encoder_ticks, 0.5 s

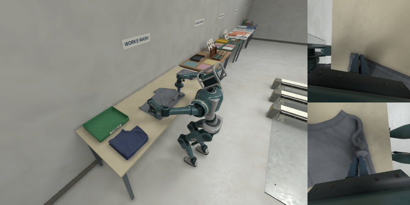R joints 96 42 -93 97 -82 94 -30, 464 -188 115, -9 0 -100, -99 9 9, 6. L joints 94 49 -110 76 -73 97 -65, 450 341 39, -43 1 -91, 91 0 -43, 4. Torso joints 321. Base. Camera -196 1189 1110, 49 -61 -62, -79 -62 -2
3135,2522,991,3147,1119,3113,1710,6,3119,2600,798,2911,1223,3156,1307,4,321,0,0,2048

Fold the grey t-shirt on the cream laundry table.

3136,2523,992,3148,1119,3113,1711,7,3130,2674,797,3035,1211,3146,1359,6,321,35,0,2047
